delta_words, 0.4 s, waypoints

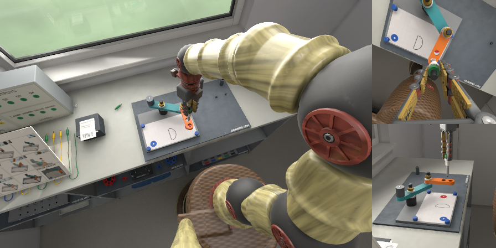R 15 631 380, 0 100 -1, 69 1 72, 27. Camera 876, 0 90 44, 100 0 0

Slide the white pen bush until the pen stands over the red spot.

R left 6 down 39 away 20 tipaway 0 close 8
